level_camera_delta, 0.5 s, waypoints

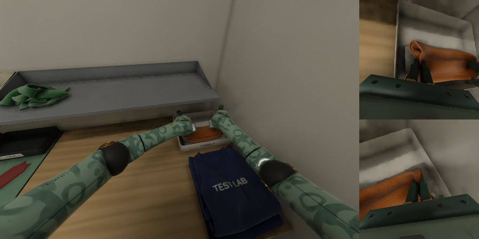R 242 525 558, 22 77 60, 97 -21 -9, 8. L 45 522 512, 14 78 61, 98 -18 1, 8. Base. Head 0 40. Camera 610, 0 64 76, 100 0 0

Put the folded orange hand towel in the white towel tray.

R501538504487499499497 L501539504488499500497 B500500500
